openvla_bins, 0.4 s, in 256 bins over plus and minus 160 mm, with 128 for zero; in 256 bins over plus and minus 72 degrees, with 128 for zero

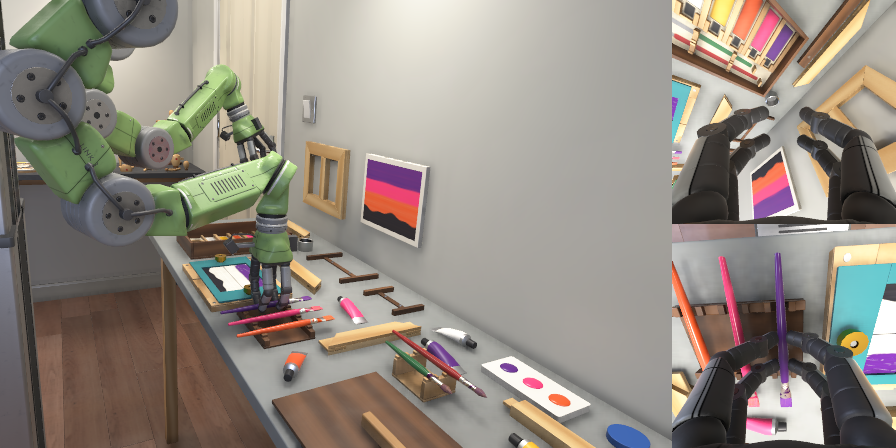R -133 155 949, -7 97 24, -47 -24 85, 5, tips 18 -12 146, 18 9 146, -18 10 146, -18 -11 146. L -202 -162 1362, 40 87 30, 38 -46 80, 33, tips 19 24 146, 18 -25 146, -18 -24 147, -18 24 146. Base. Camera 419, 7 -97 -25

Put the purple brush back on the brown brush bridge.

128 128 128 128 128 128 15 128 116 134 128 145 136 128 146 136 128 109 137 128 128 128 128 128 128 68 128 128 128 128 128 128 128 128 128 128 128 128 128 128 128
